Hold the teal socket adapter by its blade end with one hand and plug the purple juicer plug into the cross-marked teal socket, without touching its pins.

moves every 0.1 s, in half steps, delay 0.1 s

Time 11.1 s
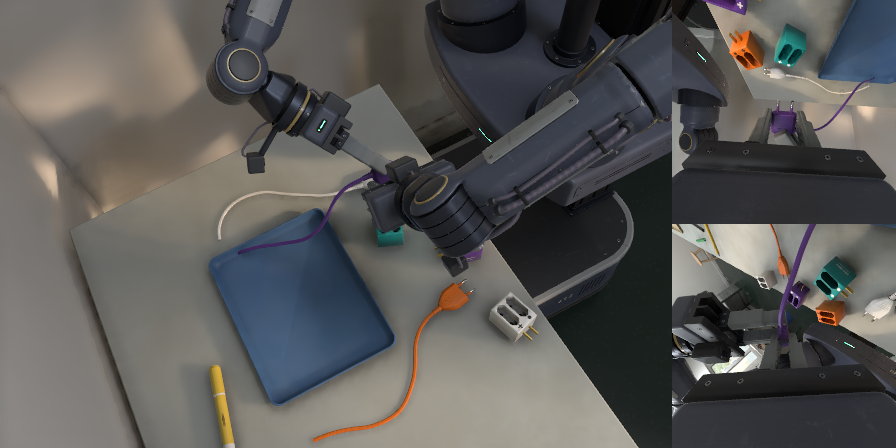C562 R495699372578556472471572563012e474647461 L495703370470572563410500457034e576625361

hold
hold
R498496504 L503494498
R491490507 L507486492
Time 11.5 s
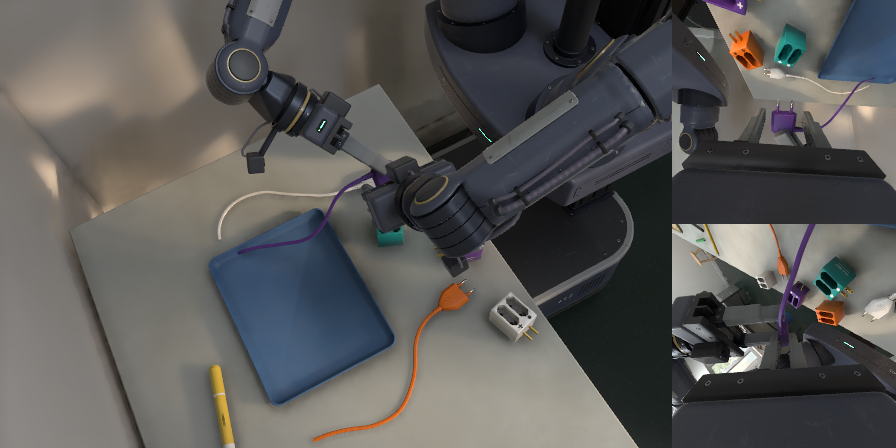C562 R495699372578556472471572564012e474647461 L495703370470572563410500457052e576625361

R477484516501502502500 L509484488492502499500
R460480526507504502500 L510490490475508494500
R450490544518510504500 L508506504456512489500
R444508561531516507500 L502528522439514484500
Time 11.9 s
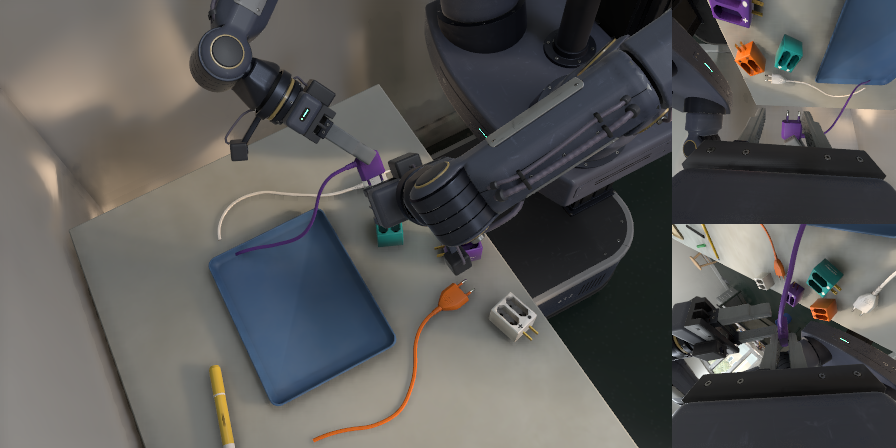C562 R488696376576559472472569567012e474646463 L497701367475580554408498460052e578624363

R445520573540520509500 L498540534433518481500
R443524577544524511500 L495542536428520482500
R445526576544524511500 L494540535428518482500
R445526576543522510500 L494538532428518482500
